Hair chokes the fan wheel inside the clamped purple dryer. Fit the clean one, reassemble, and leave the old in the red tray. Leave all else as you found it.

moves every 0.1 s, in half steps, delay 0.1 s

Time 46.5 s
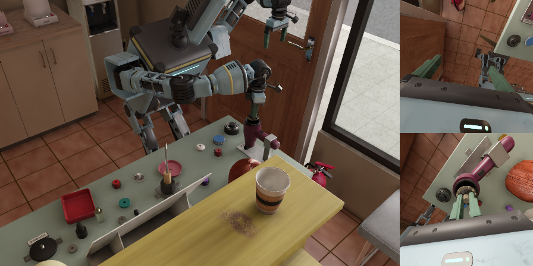C540 R559733557500600500509500400014e484691542 L590693650500600500423500436110e560655719

R502490501
hold
hold
R494500498
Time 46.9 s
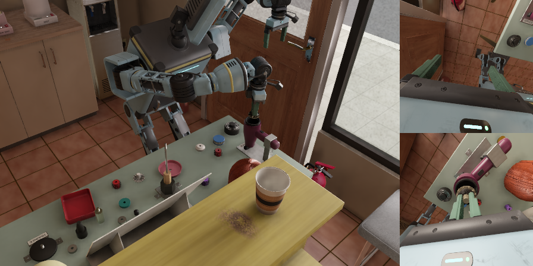C540 R559731557500600500509500400014e484690543 L590693650500600500423500436110e560655719

R478500491
R454500480
R428500469502500501500
R409500464
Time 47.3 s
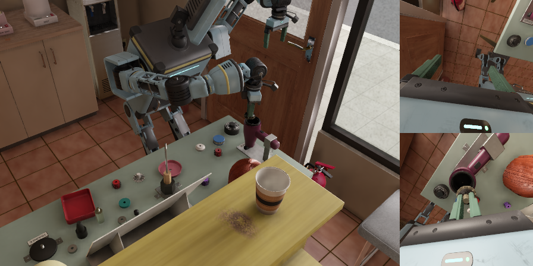C540 R552731554501600499509499400014e480690537 L590693650500600500423500436110e560655719

R401500461e415500428
R399500461
R397500460
R397502460
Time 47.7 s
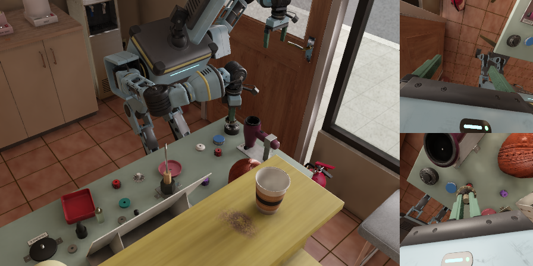C540 R531731546501600500509500400014e462691521 L590693650500600500423500436110e560654719

R397500460499510502500e406504459
R397500460499522502500e400500465
R397500460501526502500e400506471
R397500460502526501500e394510478
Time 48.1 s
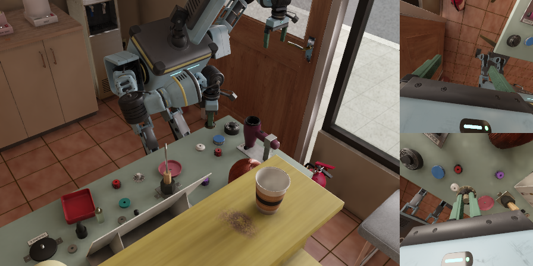C540 R508731537501600500499500400014e441693512 L590693650500600500423500436110e560655719

R399500461502526501500e395506487
R399500461499526502500e391504494
R400498459499526502500
R400500457500526500500
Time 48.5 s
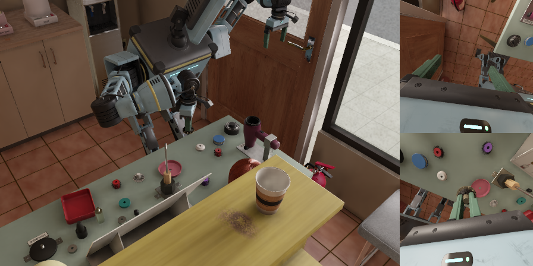C540 R486731529500600500479500402014e417695508 L590693650500600500423500436110e560655719

R401500455500526500500
R401500453501526502500
R402500451501526502500
R403500449500524500500e400510538
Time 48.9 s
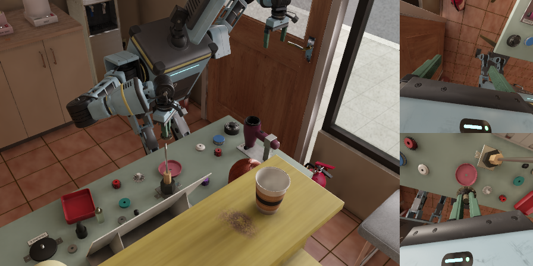C540 R465731519500600501460500408014e394698512 L590693650500600500423500436110e560655719

R405500448500524500500
R406500446500526500500
R407500442499526502500
R409500441499526502500
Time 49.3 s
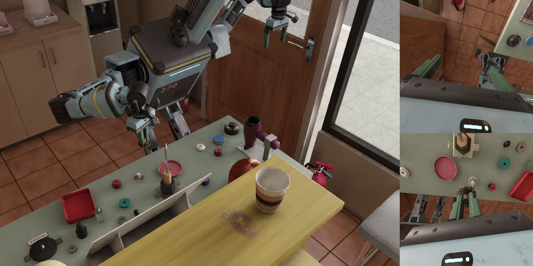C540 R444731507500600501444501417014e375701520 L590693650500600500423500436110e560654719

R412500440500526500500
R411500437500526500500
R411500435500526500500
R413500436498526501500
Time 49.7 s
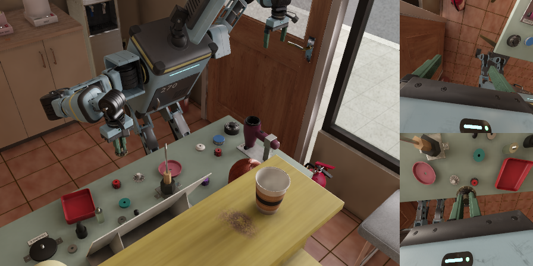C540 R425731494500600501429501430014e363703529 L590693650500600500423500436110e560654719

R413502436498526501500
R416502434499526502500
R414504434500526500500
R416510434500524500500
